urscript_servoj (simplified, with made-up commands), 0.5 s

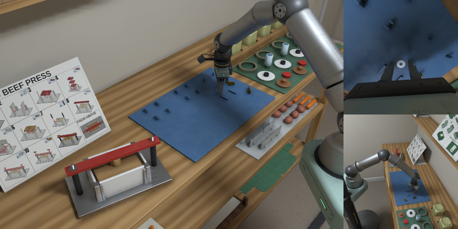R joints 67 52 4 84 -6 45 -56, 299 -543 22, -1 0 -100, -9 -100 0, 38. Torso joints 582. Base. Camera 624 676 892, -7 -77 -63, -99 10 -1
servoj([1.1726, 0.9092, 0.0766, 1.4601, -0.0986, 0.7772, -0.9696])
rq_move(167)
set_torso([0.582])
set_base([0.000, 0.000, 0.0000])

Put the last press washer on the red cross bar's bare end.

servoj([1.1778, 0.9137, 0.0818, 1.4608, -0.0948, 0.7683, -0.9743])
rq_move(255)
set_base([0.000, 0.000, 0.0005])
